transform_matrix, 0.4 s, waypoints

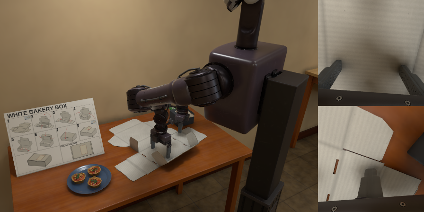R 478 -235 26, 2 3 -100, 35 -94 -2, 0. L 435 -10 15, 0 -1 -100, -100 7 0, 105. Base. Camera -337 901 876, 59 -68 -44, -75 -66 2
right matrix: 0.936 0.351 0.021 0.478 0.350 -0.936 0.034 -0.235 0.031 -0.024 -0.999 0.026; gripper: 0.000
left matrix: -0.072 -0.997 0.000 0.435 -0.997 0.072 -0.008 -0.010 0.008 -0.001 -1.000 0.015; gripper: 0.105
base: 0.000 0.000 0.000

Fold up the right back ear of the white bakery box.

right matrix: 0.997 -0.066 0.049 0.518 -0.065 -0.997 -0.036 -0.265 0.051 0.033 -0.998 0.024
left matrix: -0.071 -0.997 -0.005 0.431 -0.997 0.071 -0.008 -0.008 0.009 0.005 -1.000 0.003
